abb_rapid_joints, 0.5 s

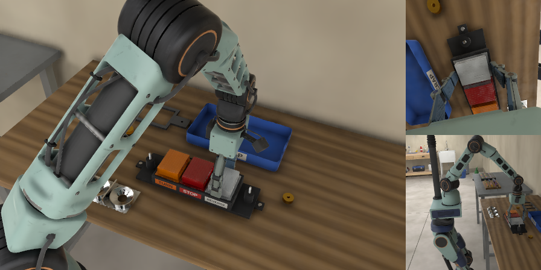R joints 40 36 26 107 -22 42 -91, 479 -155 925, 0 1 -100, -100 1 0, 87. Torso joints 398. Base. Camera -139 -317 1660, 69 25 -68, 38 -93 4
MoveAbsJ [39.8,36.2,26.1,107.1,-22.1,41.9,-90.6], vmax, fine, tool0;
g_MoveTo 87.1;
Set_torso [397.5];
Set_base [0.0,0.0,0.0];

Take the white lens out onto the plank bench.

MoveAbsJ [40.0,36.2,26.1,107.0,-22.1,41.9,-90.8], vmax, fine, tool0;
g_MoveTo 62.1;
